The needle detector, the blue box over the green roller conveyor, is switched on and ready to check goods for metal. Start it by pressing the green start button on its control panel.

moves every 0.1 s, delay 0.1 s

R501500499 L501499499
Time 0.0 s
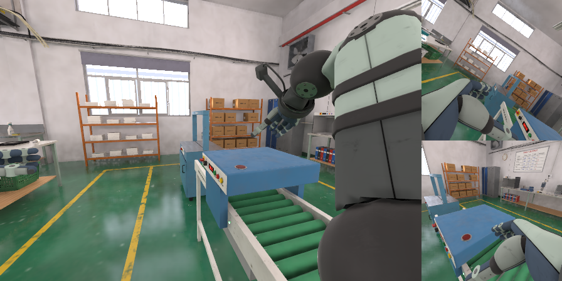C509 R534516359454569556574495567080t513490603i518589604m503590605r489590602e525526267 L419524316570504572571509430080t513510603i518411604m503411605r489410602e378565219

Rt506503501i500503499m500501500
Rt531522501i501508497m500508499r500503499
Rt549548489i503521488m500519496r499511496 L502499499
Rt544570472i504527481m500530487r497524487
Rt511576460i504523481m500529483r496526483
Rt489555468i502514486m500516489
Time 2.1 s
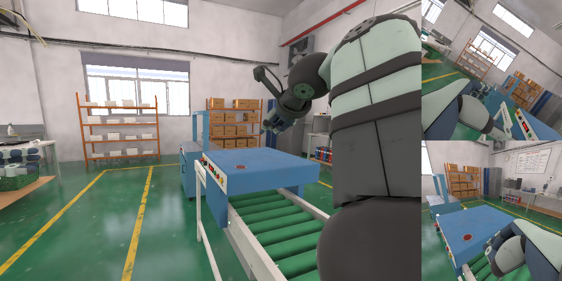C509 R532517361455570555571491570000t518537568i514540605m505536563r492534556e524527269 L419523316570504572571509430080t513510603i518411604m503411605r489410602e377565219

R483507523503490489500e498504510
R480509526504487486500e497506513
R475512530505485484500e496508517
R472514533506484482500e495509518
R469516535507483481500e494510520
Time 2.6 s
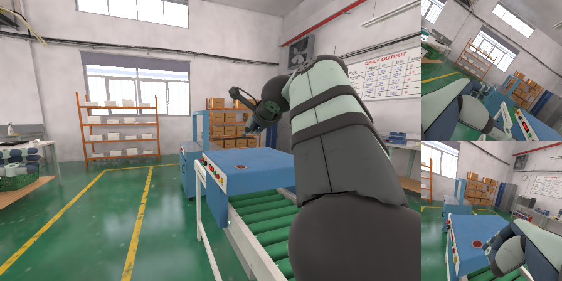C509 R518523378463579549543468584000t518537568i514540605m505536563r492534555e523530277 L419523316570504572571509430080t513510603i518411604m503411605r489410602e378565219

R467518536509483480500e494512521
R465520537511482478500e494515521
R464522536512483477500e494516522
R465523535513484477500e493517522
R465524533515484477500e493519522
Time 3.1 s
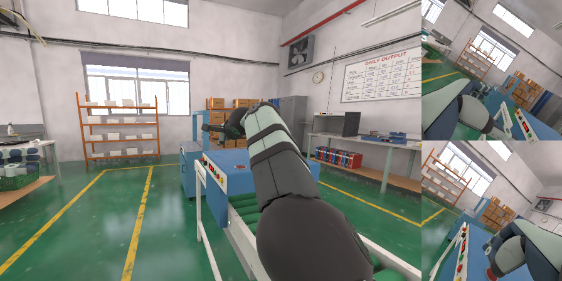C509 R501534396478581554501445583000t518537568i514540605m505536563r492534555e520538288 L419523316570504572571509430080t513510603i518411604m503411605r489410602e378565219

R467525532517486477500e493521522
R470526530517489477500e494523521
R474525527518491478500e494523520
R478524525518494478500e495525519
R484523522518497479500e495525518
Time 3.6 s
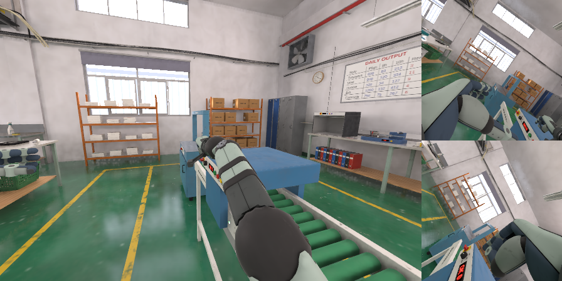C509 R484547414497567575456432559000t518537568i514540605m505536563r492534555e517550299 L419523316570504572571509430080t513510603i518411604m503411605r489410602e378565219

R490523519517500480500e495525516
R494522516516503480500e495525515
R499521514514505481500e496525514
R504522512512507482500e496525513
R508522509510508483500e497523511
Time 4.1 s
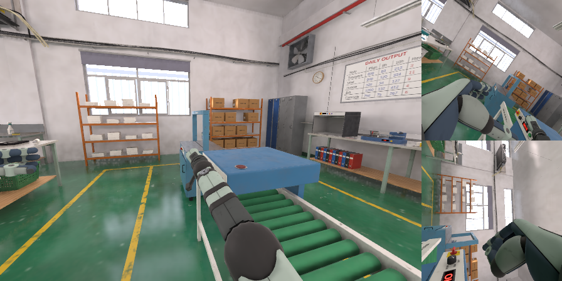C509 R480559425520540590433439542000t518537568i514540605m505536563r492534555e515562306 L419523316570504572571509430080t513510603i518411604m503411605r489410602e378565219

R511520507509509483500e497522509
R513519505507510484500e498521508
R513518502505510486500e498519507
R514516501503509488500e498517506
R512513500502508490500e499515505
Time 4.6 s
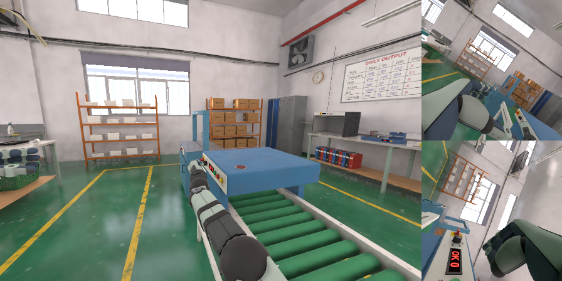C509 R486569428544518588424454547000t518537568i514540605m505536563r492534555e513571310 L419523316570504572571509430080t513510603i518411604m503411605r489410602e378565219

R510511499502507492500e500514504
R509508498501505494500
R506505498500503496500
hold
hold
